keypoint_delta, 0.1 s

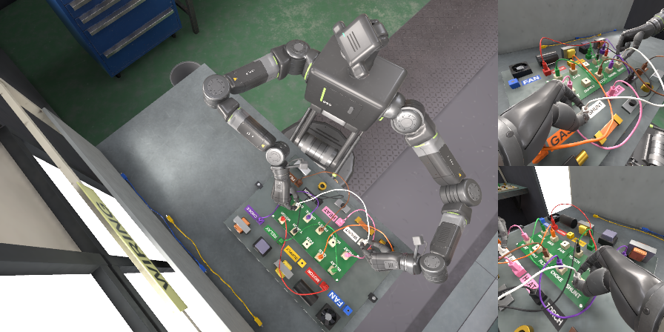R 164 1102 238, 54 81 -23, -41 1 -91, 0, tips 17 36 124, 17 59 125, 7 45 63, -10 43 56, -22 42 51. L 413 1112 94, -22 77 59, 92 -3 38, 1, tips 15 -35 124, 16 -58 125, 7 -45 63, -10 -43 56, -22 -42 51. Base. Camera 1169, -1 94 33, 100 1 0

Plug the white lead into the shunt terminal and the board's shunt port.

R497504490502501515510501522t500516495i502484494m500500500r500499501l500500500 L490500496516501502523501510t502484494i503515495m500500500r500500500l500500500 B500500500
